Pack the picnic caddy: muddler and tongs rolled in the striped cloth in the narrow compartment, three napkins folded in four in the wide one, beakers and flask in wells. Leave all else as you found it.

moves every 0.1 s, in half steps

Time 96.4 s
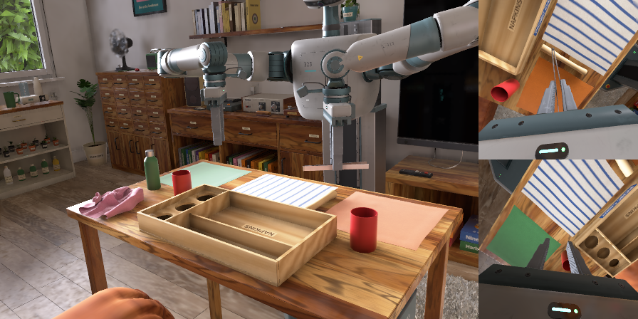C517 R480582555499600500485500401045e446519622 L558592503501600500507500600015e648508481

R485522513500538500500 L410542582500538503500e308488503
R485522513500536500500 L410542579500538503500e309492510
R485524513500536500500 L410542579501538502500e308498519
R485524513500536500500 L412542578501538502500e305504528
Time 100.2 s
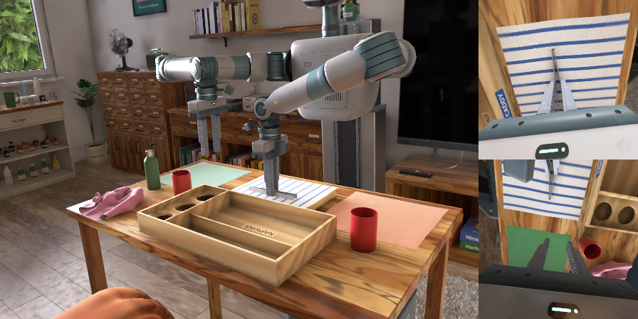C517 R473592561499600500436499423045e442523631 L520621538500600500560500580015e591523488

L502502499501500502530
hold
hold
hold
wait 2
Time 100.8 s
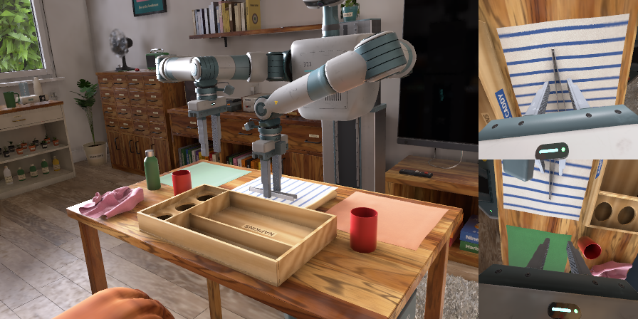C517 R473592561499600500436499423045e442523631 L519621538499600500560500580045e591524488

L503498497500500500505
L503490497
L505470496500498500500
L506452495500496500500e452458529
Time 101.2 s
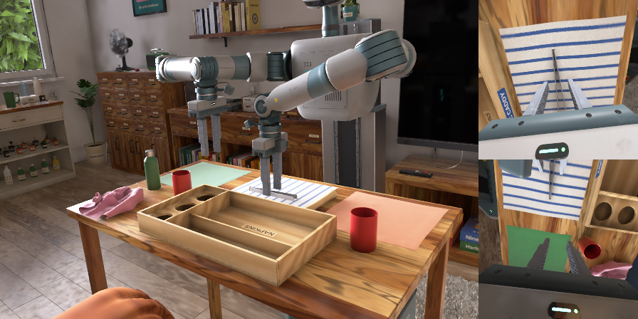C517 R473592561499600500436499423045e442523631 L519618538499600500560500580050e591523487

L511444488500488500500
L517448483500480500500
L523462478500470500500
L528476471500462500500
